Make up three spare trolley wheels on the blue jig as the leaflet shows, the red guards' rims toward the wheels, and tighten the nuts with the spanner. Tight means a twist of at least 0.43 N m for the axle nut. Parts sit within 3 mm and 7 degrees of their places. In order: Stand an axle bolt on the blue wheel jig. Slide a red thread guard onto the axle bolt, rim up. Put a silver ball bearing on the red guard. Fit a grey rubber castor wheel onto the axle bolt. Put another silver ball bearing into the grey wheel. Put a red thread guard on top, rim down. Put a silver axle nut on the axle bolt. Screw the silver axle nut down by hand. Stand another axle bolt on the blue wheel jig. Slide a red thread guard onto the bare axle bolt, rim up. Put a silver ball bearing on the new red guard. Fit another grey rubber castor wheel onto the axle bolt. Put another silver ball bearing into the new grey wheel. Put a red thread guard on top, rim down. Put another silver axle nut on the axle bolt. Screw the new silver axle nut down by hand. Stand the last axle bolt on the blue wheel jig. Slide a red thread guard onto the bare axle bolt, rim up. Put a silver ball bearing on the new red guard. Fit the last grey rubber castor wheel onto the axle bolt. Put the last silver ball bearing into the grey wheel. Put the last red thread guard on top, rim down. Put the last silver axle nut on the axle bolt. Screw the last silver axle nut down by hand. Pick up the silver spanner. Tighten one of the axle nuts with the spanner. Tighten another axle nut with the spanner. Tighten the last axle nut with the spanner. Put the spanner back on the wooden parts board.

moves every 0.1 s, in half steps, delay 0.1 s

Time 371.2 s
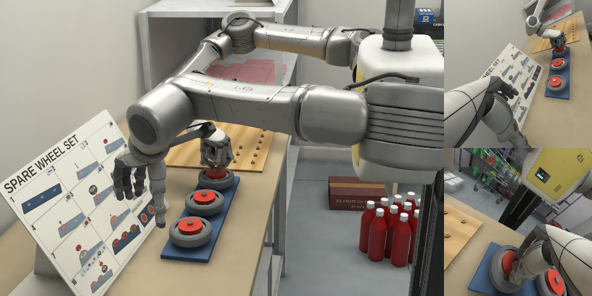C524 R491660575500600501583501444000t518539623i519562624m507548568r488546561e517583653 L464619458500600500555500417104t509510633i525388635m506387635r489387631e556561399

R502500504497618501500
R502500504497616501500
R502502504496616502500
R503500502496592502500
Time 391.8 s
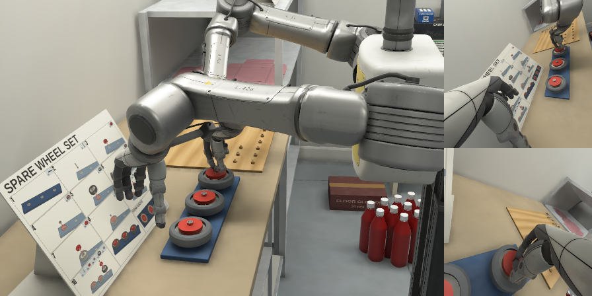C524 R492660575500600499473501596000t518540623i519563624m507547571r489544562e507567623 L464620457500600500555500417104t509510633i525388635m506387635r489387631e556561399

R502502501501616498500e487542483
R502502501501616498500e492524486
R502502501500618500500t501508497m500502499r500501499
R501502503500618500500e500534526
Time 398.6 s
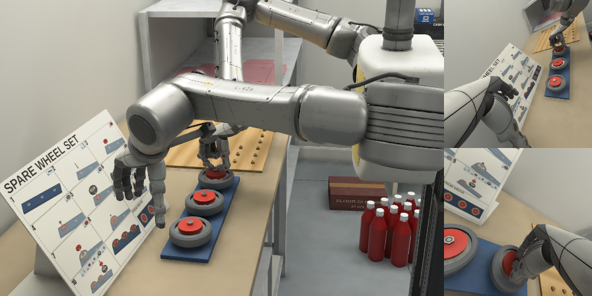C524 R492661575500600499423501564000t518540623i519563624m507547574r489544566e511560629 L464620457500600500555500417104t509510633i525388635m506387635r489387631e556561399

R502502501503616499500t501508497m500500497r500501497
R502502501501616498500
R502502501501616498500t501508497m500500497r500501497e483548471
R502502501501616498500
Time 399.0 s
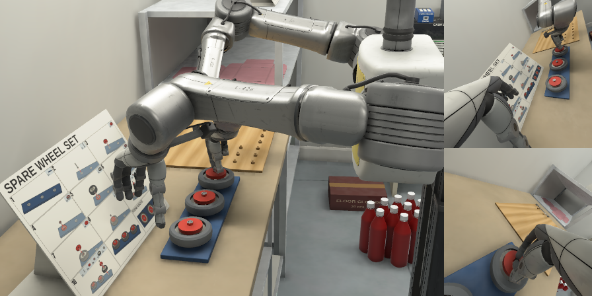C524 R492661575500600499493501600000t518540623i519563624m507547571r489545562e507570621 L464620457500600500555500417104t509510633i525388635m506387635r489387631e556561399

R502502501500616500500t501508497m500501497r500501498e493526489
R502502501500616500500
R502500501500616500500
R501502503498616499500t500508497m500501499r500501500e503542544
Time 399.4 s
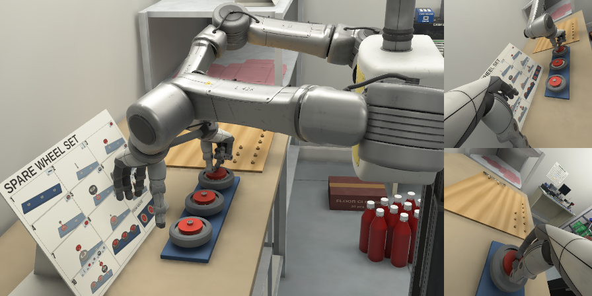C524 R492661575499600501568500573000t518540623i519563624m507548568r489546560e506576623 L464620457500600500555500417104t509510633i525388635m506387635r489387631e556561399

R501502503498616499500t500508497
R501502503498618499500t500508497
R501502503497616501500t500508497
R501500503497616501500t500508497
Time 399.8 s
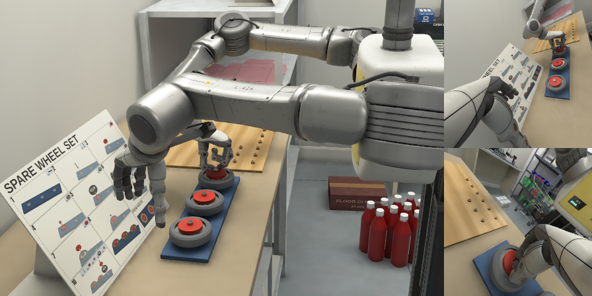C524 R491661575500600501600500500000t518540622i519563624m507549567r489547561e509582636 L464620458500600500555500417104t509510633i525388635m506387635r489387631e556561399

R502500504497618501500t500508497
R502502504497618501500t500509497
R502500504497618501500t500509497
R502500504497616501500t500509497
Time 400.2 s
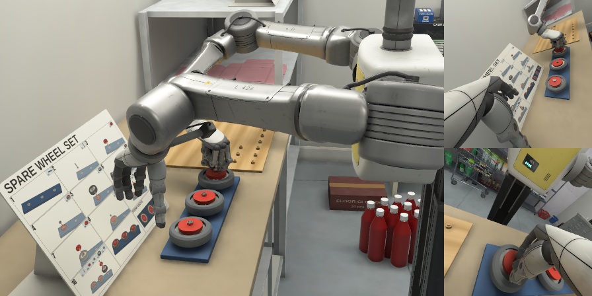C524 R491661575500600501568501427000t518540622i519562624m507549567r489547561e519583655 L464619458500600501555500417104t509510633i525388635m506387635r489387631e556561399

R502500504496616500500t500509497
R502500504497618501500t500509497
R502500504497610501500t500509497
R502500501494572501500t500509497
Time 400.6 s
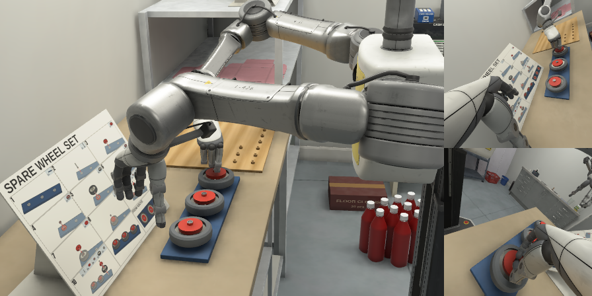C524 R491661575501600501495502400000t518539623i519563624m507549567r489547561e529574666 L465619458500600500555500417104t509510633i525388635m506387635r489387631e556561399

Rt500509497
Rt500509496
Rt500509496i501492497
R503500502t500509496
